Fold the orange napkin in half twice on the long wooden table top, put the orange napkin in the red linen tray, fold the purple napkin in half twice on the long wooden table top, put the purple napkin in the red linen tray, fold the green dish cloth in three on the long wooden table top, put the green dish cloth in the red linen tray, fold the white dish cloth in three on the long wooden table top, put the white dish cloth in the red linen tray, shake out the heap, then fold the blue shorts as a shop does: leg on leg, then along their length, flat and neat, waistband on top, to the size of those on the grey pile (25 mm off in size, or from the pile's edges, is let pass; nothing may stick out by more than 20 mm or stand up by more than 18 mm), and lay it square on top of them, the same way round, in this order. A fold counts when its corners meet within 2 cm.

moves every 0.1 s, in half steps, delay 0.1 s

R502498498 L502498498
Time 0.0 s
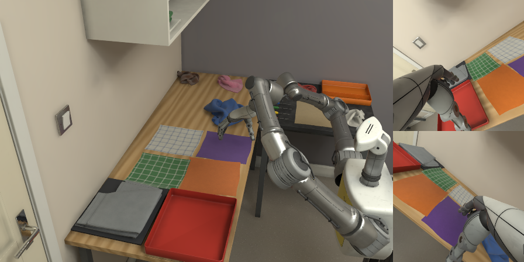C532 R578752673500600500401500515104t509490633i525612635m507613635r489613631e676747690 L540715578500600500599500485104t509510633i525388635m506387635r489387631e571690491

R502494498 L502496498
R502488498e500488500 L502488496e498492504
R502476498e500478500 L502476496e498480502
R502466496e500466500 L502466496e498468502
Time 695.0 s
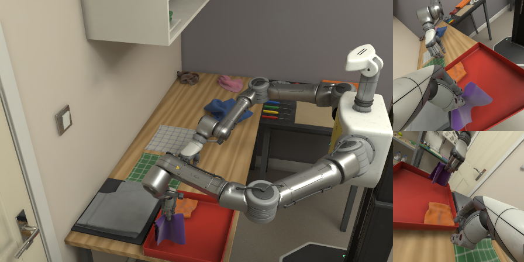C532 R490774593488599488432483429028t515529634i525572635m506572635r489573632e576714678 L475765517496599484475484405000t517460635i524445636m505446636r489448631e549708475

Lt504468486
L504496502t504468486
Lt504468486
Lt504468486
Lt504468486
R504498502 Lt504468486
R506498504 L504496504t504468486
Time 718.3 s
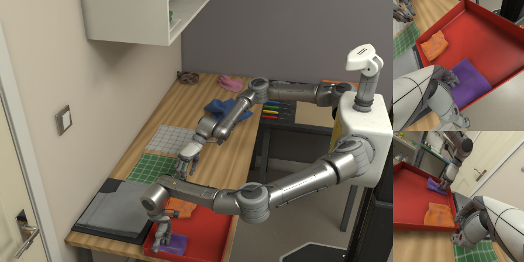C532 R490775593488599488432483429028t515529634i525572635m506572635r489573632e576714678 L466792506488589455477454414083t511499634i525399636m507400635r489399632e545718485

L496498490
L496498490
L496498492
L498498494
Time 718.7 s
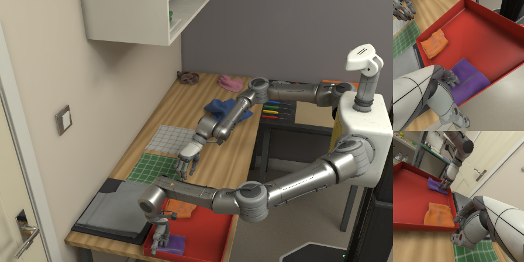C532 R490775593488599488432483429028t515529634i525572635m506572635r489573632e576714678 L465792504488589455477454414083t511499634i525399636m507400635r489399632e545718487

L500498494
L500498496
hold
Li500501500
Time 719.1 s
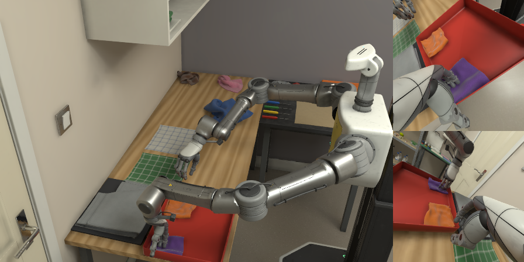C532 R490775593488599488432483429028t515529634i525572635m506572635r489573632e576714678 L464792503488589455477454414083t511499634i525399636m507400635r489399632e544718488

hold
Li500501499
L504498500
L504496500
L504488502
L504478502i500500501
L504470502502500500500
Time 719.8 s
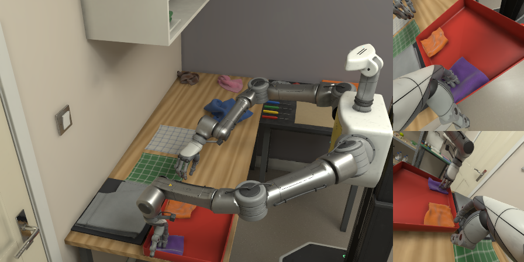C532 R490775593488599488432483429028t515529634i525572635m506572635r489573632e576714678 L464791503488589455478453414083t511499634i525400635m507400635r489399632e545718487

L504466504504500500500i500500501
L506466508508496498500
L510470514510492498500
L514474524512488498500
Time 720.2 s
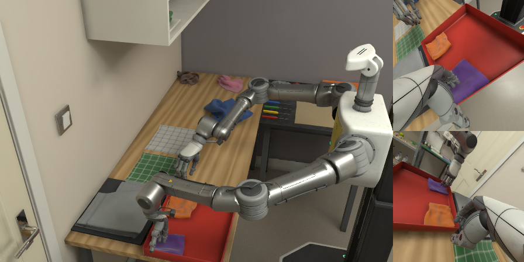C532 R490775593488599488432483429028t515529634i525572635m506572635r489573632e576714678 L464784504490590458479457412083t511499634i525399636m507400635r489399632e545715485

L516476534514486498500e500492496
L516478538514486496500e500490500
L516482540514488498500
L512486538512486498500
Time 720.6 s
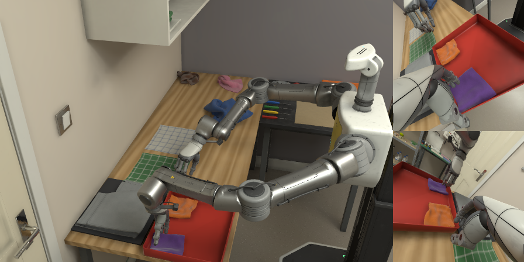C532 R490775593488599488432483429028t515529634i525572635m506572635r489573632e576714678 L467780511495594467487466407083t511499634i525400636m507400635r489399632e546713482

L508486534512484498500
L506486536512484500500
L504486538510484502500
L504488538510482502500
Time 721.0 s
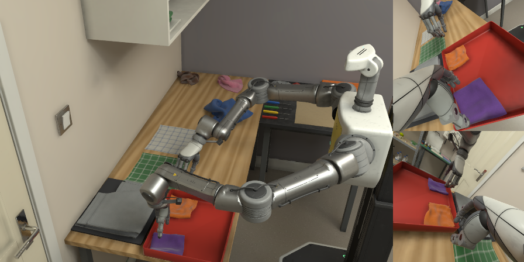C532 R490775593488599488432483429028t515529634i525572635m506572635r489573632e576714678 L468778519499597474497474403083t511499634i525400636m507400635r489399632e547713480

L502488538510482500500
L500490538510484500500
L498492540510484500500
L498494536508484502500
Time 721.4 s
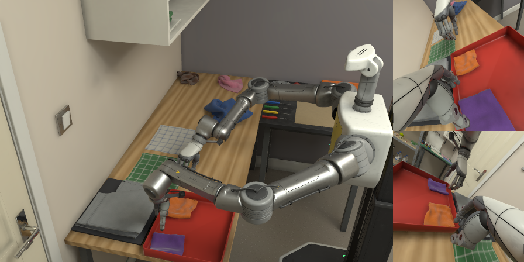C532 R490775593488599488432483429028t515529634i525572635m506572635r489573632e576714678 L468776528502598481510481402083t511499634i525400636m507400635r489399632e547714480

L498494530508488502500
L498494524506490500500
L498496518504494500500
hold
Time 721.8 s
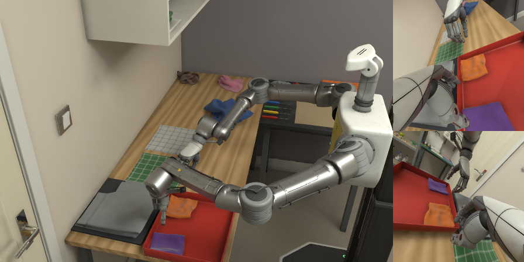C532 R490775593488599488432483429028t515529634i525572635m506572635r489573632e576714678 L467776534503599486519486403083t511499634i525400636m507400635r489399632e547715481

hold
hold
R502498510500504500500t500498500i500502500m500503500r500502500 L502496508500494502500t500498500i500501500m500503500r500502500
R502498524500510498500t499495500i500506500m500506500r500506500 L502494516502488502500t501495500i500505500m500505500r500505500
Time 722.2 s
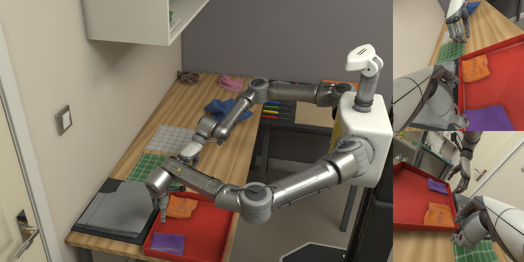C532 R490775593488599488431483429028t515528634i525573635m506573636r489573632e576714678 L467776535503599486520486403082t511498634i525400636m507400635r489399632e547715481

R502498538500516496500t499491500i500509500m500509500r500509500 L502492526504484502500t501492500i500508500m500505500r500509500
R502496546502520498500t498490500i500511500m500510500r500510500e510500520 L500490534504480502500t501496500i500504500m500505500r500504500e498496506
R500496554502524498500t498489500i500511500m500511500r500511500 L498490540504474502500t501496500i500504500m500505500r500504500
R498498556502526496500t498490500i500510500m500510500r500510500 L498490546504472502500t500498500i500501500m500501500
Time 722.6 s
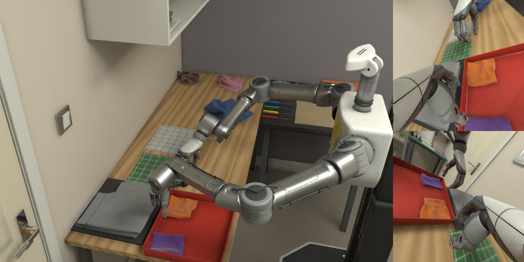C532 R490774602488599491422485440052t513517634i525585635m506585636r488585632e579714683 L466774541504599490535489407069t512492634i525406636m507407635r489406632e547714480

R496500560502528494500i500506500 L500494552504472502500t500489500i500506500m500502500
R494498558502526496500 L500494554504472504500t500499500i500501500
R494498560504526496500 L498494554504470504500t500494500i500503500m500503500
R492498558504528496500 L498494556504470504500t499504500i500499500m500501500
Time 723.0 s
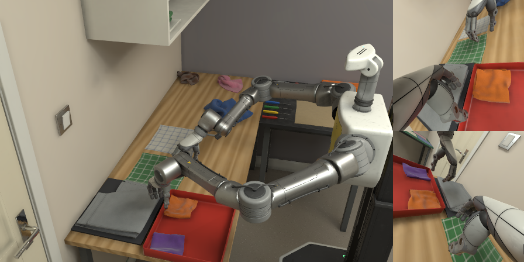C532 R488775615491599494411489456064t512511634i525591635m506591636r488592632e582716688 L465773552504600493554492416061t512487634i525410636m507409635r489408632e546714482

R490498556504528496500 L498496560504472504500
R490498558502526496500 L500498564504472504500
R490498558502526496500e504496506 L500498566504470504500e486506536
R490498556502528496500e500496502 L500500568502472504500e484510546
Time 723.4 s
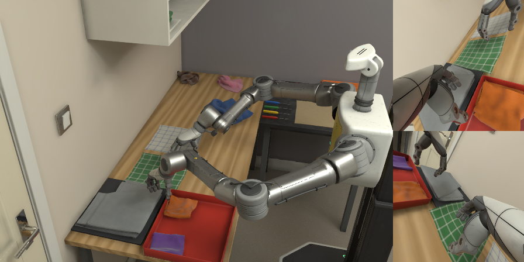C532 R486775627493600497403493475064t512511634i525591635m506591636r488592632e584716690 L464773566504600497571495430064t512489634i525409636m507409635r489408632e544716488

R488500556502528498500 L498502570502472504500
R484502556502526498500 L500504574502470504500
R482504556502526498500 L500506576502470504500
R482504554500528496500 L498506578502472504500
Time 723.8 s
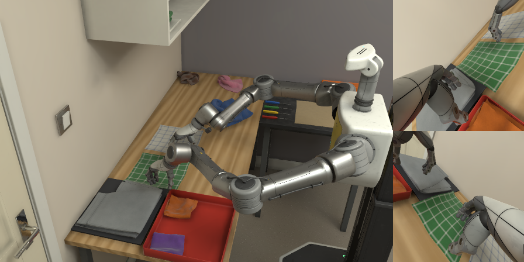C532 R482775640495600499400495495064t512511634i525591635m506591636r488592632e584716691 L464774581502600499585498447064t512489634i525409636m507409635r489408632e541720499

R480506552500528496500 L498508582502472504500
R480508552502528498500 L500508582500470504500
R480508548502524498500e490504482 L500510578500472504500
R482506542500522498500e486500480 L500510572500476504500
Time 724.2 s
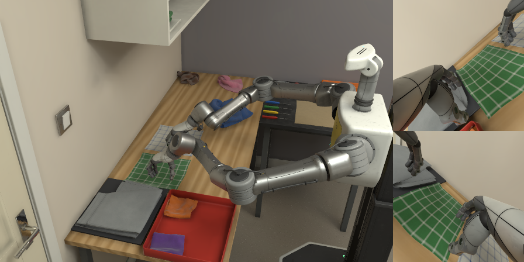C532 R478777651498600500401498515064t512511634i525591635m506591636r488592632e583717689 L463776598500600500594500466064t512489634i525409636m507409635r489408632e539724516

R484502532502518500500 L502508556500482504500
R490502522502512500500 L502506540500488502500
R496500510502506500500 L502502520500492502500e502498532
hold
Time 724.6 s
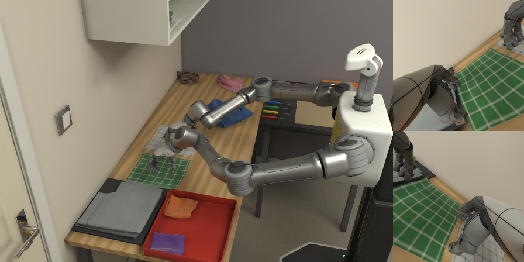C532 R475778656499600500403499524064t512511634i525591635m506591636r488592632e582717687 L463778608499600500597501476064t512489634i525409636m507409635r489408632e539725527

hold
hold
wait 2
L502498498
R502496498
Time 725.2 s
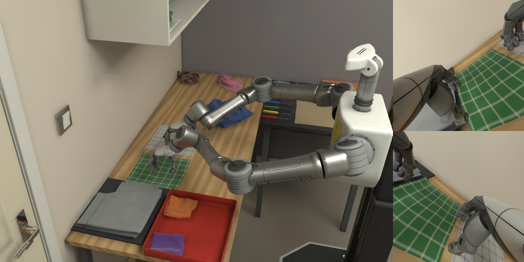C532 R475778656499600501403499524064t512511634i525591635m506591636r488592632e582717687 L463778608499600500597501476064t512489634i525409636m507409635r489408632e539725527

L502498498
R502498498 L502498498
hold
R502498498
R500500500498500500500 L502500500502500500500
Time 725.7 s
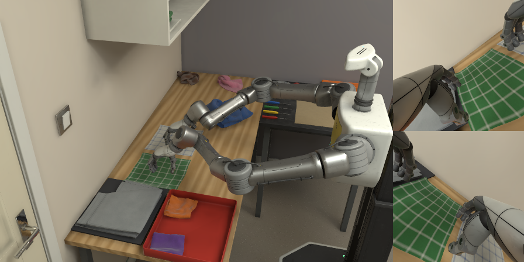C532 R475778656499600501403499524064t512511634i525591635m506591636r488592632e582717687 L462778608499600500597501476064t512489634i525409636m507409635r489408632e539725527

R498506502 L500506506
R496514504496500502500 L496514510504500498500
R492520506494500502500 L494520516506500498500
R490526508492500502500 L492524518508500500500
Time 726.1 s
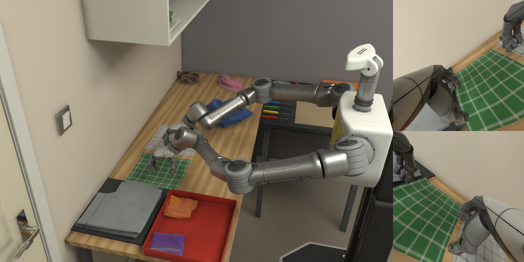C532 R473781657498600498403499524064t512511634i525591635m506591636r488592632e582719686 L461781610500600503597501476064t512489634i525409636m507409635r489408632e540727529

R490532508492500502500 L494528518508500500500
R492534506492500504500 L494532514508500498500
R494532504492500504500 L496534512510500498500
R498534504492500502500 L498534506508500500500
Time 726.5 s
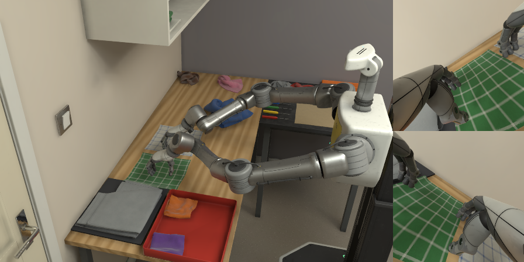C532 R471789658497600492403499524064t512511634i525591635m506591636r488592632e582724684 L460788614502600509597501476064t512489634i525409636m507409635r489408632e541731534

R500534500494500502500 L500534502506500500500
R502532498 L502534500504500500500
R504530500 L502532498
R504524500 L504526498
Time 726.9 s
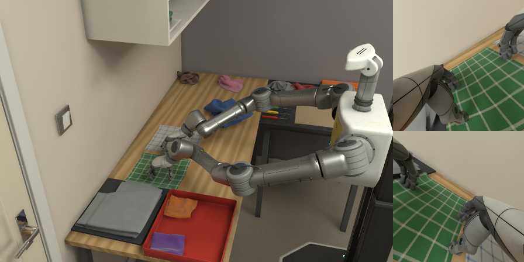C532 R470796658496599489403499524064t512511634i525591635m506591636r488592632e582729682 L459796614502599512597501476064t512489634i525409636m507409635r489408632e543735535

R504520498 L504520498
R504512498 L504512498
hold
L502504498
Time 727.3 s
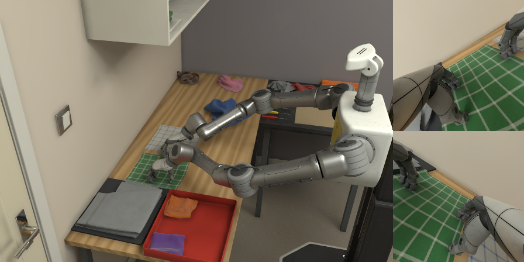C532 R470798658496599489403498524064t512511634i525591635m506592635r488592632e582731682 L459798614502599512597501476064t512489634i525409636m507409635r489408632e544737536

hold
Rm500499500
R508504498t500500499 L508504498
R516504498e506498508 L516504498m500499501
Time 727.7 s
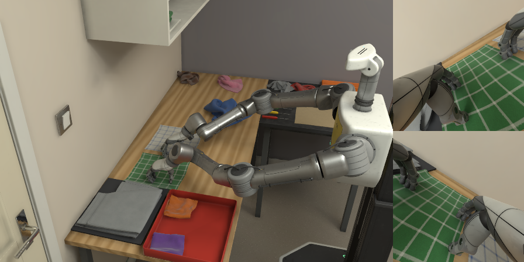C532 R471798658496599489403498524064t512511634i525591635m506591635r488592632e582731682 L460798614502599512597501476064t512489634i525409636m507409635r489408632e544737536

R528504498 L528504498
R540504500 L540504498t500500499e502508472
R550504500t500498500 L550504496m500501500
R556504498 L556504496
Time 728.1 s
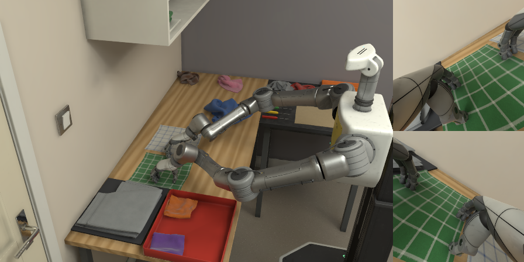C532 R477798658495599489403498524063t512512633i525591635m507592635r488592632e587731689 L466798614501599512597502476064t512488633i525409636m507407636r489408632e544738529

R558504496t500498501 L558504496t500501500m500502500
R560504494498500498500m500498501 L558504494
R560504494 L558502492m500502500
R560504494t500498500e528502532 L560504492t500502501m500502500
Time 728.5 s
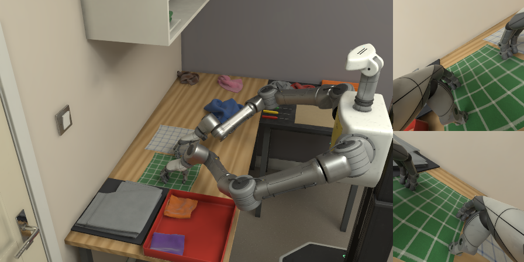C532 R489798657495599489403498524064t512511634i525591635m507591636r488592632e595732698 L478798613501599512597502476064t512489633i525409636m507408635r489408632e545742522

R558504494e528500530 L558504492m500502500e506510474
R558504494t500498500e528504526 L558504492e506508476
R560504492e528506524 L560504492e508512476
R560504492e528506524 L558504492e508514478
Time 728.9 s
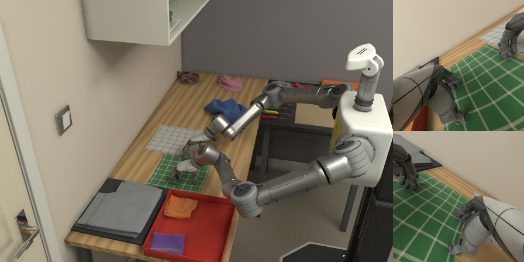C532 R501798655495599489403498524065t512510634i525591635m507591636r488592632e601733705 L490798612501599512597502476063t512488634i525409636m507409635r489408632e546744515

R558504492m499499500e528506522 L558504492
R558504492e528506520 L558504492t500503500m499501500
R558504492e528504520 L558504490
R558504492e526504518 L558504490
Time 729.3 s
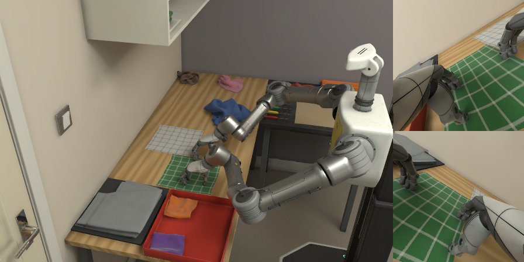C532 R512798654495599489403498524065t512510634i525591635m506591636r488592632e608733710 L502798610501599512597502476064t512489634i525409636m506410635r489408632e548747511

R558504492m500499500e526508516 L558504490
R558504490e526506516 L558504490m500500501
R558504490e526504516 L558504488
R558504488t500500501e526506514 L556504486m501500500
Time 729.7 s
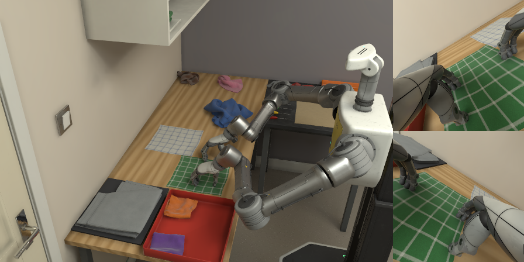C532 R524798652495599489403498524065t512510634i525591635m506591635r488592632e614734714 L513798608501599512597502476065t512490634i525409636m506409636r489408632e550750507

R558504488t500500501e526506514 L556504486
R558504488t500500499e524506512 L558504488t500500499
R558504488t500499499e524506512 L558504488
R558504486t500498499 L558504486
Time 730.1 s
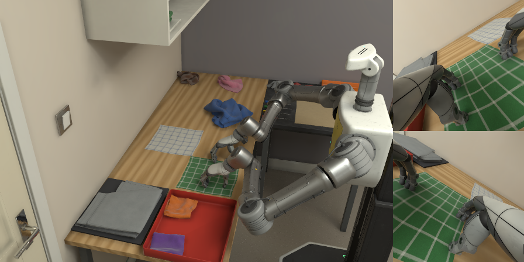C532 R535798649495599489403498524063t512511634i525591635m506591635r488592632e620735717 L525798606501599512597502476065t512490633i525409636m507409635r489408632e553753504

R556504486m501500500 L554502484
R552504488 L550502486
R542504490t500499500 L542502488t500500501
R532504490 L532502490
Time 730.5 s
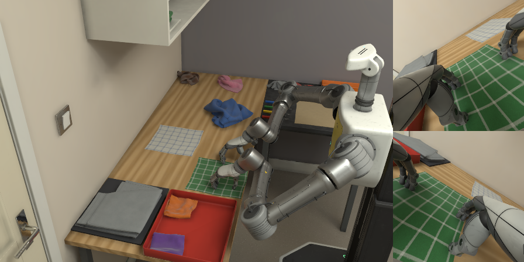C532 R545798647495599489403498524064t512511634i525591635m507592635r488592632e625737718 L535798603501599512597502476065t512490633i525409636m507408635r489408632e555756502

R522504494m499499500 L520502494
R512504496t500498501 L510504496m499501500
hold
hold
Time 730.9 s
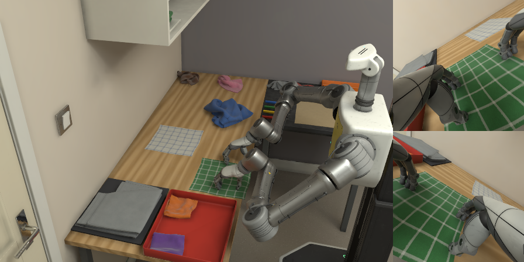C532 R548798646496599489403498524064t512511634i525591635m506592635r488592632e626738719 L537798603501599512597502476063t512489634i525409636m506409635r489408632e556757501

Rm500498500
R504504500
R506504498 L504504496m500500501
R506504498m500499501 L506504496
R508504498 L508504496
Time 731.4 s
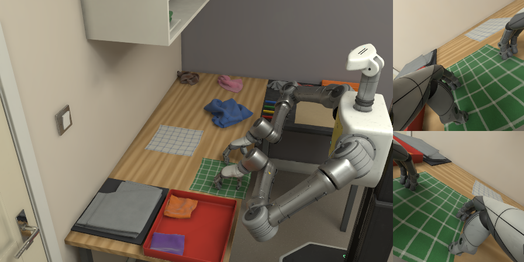C532 R548798646496599488403499524064t512511634i525591635m507591635r488592632e626738719 L537798603501599512597502476064t512489634i525409636m506409635r489408632e556757501

R508504498 L508504496
Rt500498499 L508504496
R506504498t500501499i500498500r500497500 Lm500502500
Rt500507500i500495500m500497500r500494500 Lt500502500
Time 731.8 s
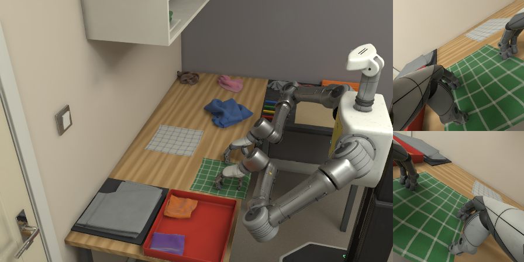C532 R549798646496599489403498524065t512510634i525591635m507591635r488592632e626738719 L538798602501599512597502476064t512489634i525409636m506408636r489408632e556758501

Rt500510500i500493500m500496500r500493500
Rt500507500i500495500r500494500 Lt500502499
R502504500t500504500m500496500r500495500 Lm499502500
Rt500503500i500497500m500495500r500495500 Lt500500499r500501500
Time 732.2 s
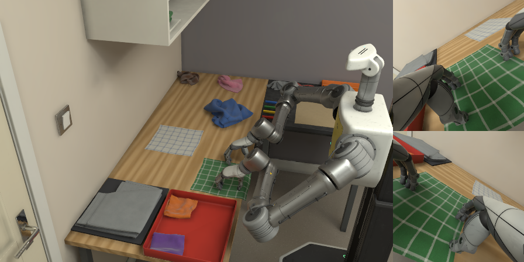C532 R549798646496599489403498524053t513517634i525584635m507589635r489584632e627738719 L538798602501599512597502476065t512490634i525409636m507408635r489408632e556758501

R502496502502502500500t500511498i500493499m500493499 L502496496498500500500t501495500i500504499m500505500r500504500
R504486506506502502500t501522496i499487498m499490499r500497500 L502486492496500504500t501494501i500507500r500508500
R504472506510500504500t502526493i499485497m499489498r500496500e490482502 L500472488494500506500t501494501i500505500m500505500r500505500e488480500
R504460502512500506500t499492502i500505501m500500501r500502500e486478502 L500462482494500510500t501495500i500505500m500505500r500505500e484474498
